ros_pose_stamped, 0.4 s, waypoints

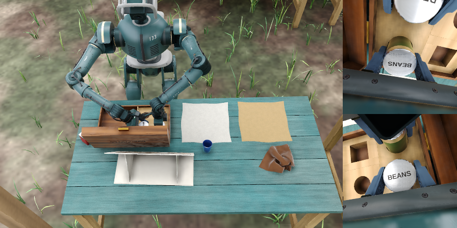R 498 2 72, 1 65 -76, 100 -2 -1, 56. L 500 83 71, 0 0 -100, -100 2 0, 56. Base. Camera 1467 207 1558, -58 -3 -82, 1 100 -4
right_pose: {position: {x: 0.4985, y: 0.0021, z: 0.0723}, orientation: {x: -0.671, y: -0.657, z: -0.243, w: 0.243}}
right_gripper: {position: 0.0562}
left_pose: {position: {x: 0.5000, y: 0.0828, z: 0.0713}, orientation: {x: 0.701, y: -0.713, z: 0.000, w: 0.001}}
left_gripper: {position: 0.0556}
base: {forward: 0.0000, left: 0.0000, turn_left: 0.000}

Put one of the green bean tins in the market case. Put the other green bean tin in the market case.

right_pose: {position: {x: 0.4985, y: 0.0021, z: 0.0663}, orientation: {x: -0.669, y: -0.658, z: -0.243, w: 0.243}}
right_gripper: {position: 0.0483}
left_pose: {position: {x: 0.5000, y: 0.0828, z: 0.0633}, orientation: {x: 0.701, y: -0.713, z: 0.001, w: 0.001}}
left_gripper: {position: 0.0479}
base: {forward: 0.0001, left: 0.0003, turn_left: -0.001}
